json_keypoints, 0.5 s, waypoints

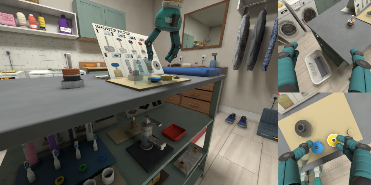R 490 -353 978, 34 -8 -93, -26 -96 -1, 58, tips 0 -38 146, 12 37 147, -12 37 147. L 399 287 1136, 72 -33 -61, -55 -81 -21, 126, tips 0 75 145, 12 -74 147, -12 -74 147. Base. Head -33 15. Camera 173 -51 955, 81 -53 -26, -55 -84 0
{"right": {"points": [448.7, -343.1, 1089.8, 500.3, -315.5, 978.0, 479.8, -390.9, 977.3], "thumb": [0.0, -38.3, 145.6], "index": [11.5, 37.0, 146.6], "middle": [-11.5, 36.9, 146.6]}, "left": {"points": [312.0, 326.3, 1208.6, 358.8, 227.5, 1120.3, 438.9, 345.6, 1151.4], "thumb": [0.0, 75.2, 145.4], "index": [11.5, -74.1, 146.5], "middle": [-11.5, -74.1, 146.5]}, "base": [0.0, 0.0, 0.000], "head": [-0.579, 0.262]}

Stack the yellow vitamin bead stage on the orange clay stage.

{"right": {"points": [439.3, -371.6, 1053.5, 492.5, -348.3, 941.4, 466.2, -422.2, 941.0], "thumb": [0.0, -38.2, 145.6], "index": [11.5, 37.1, 146.6], "middle": [-11.5, 37.2, 146.7]}, "left": {"points": [312.3, 326.3, 1208.5, 359.1, 227.7, 1120.1, 439.2, 345.8, 1151.4]}, "head": [-0.576, 0.262]}
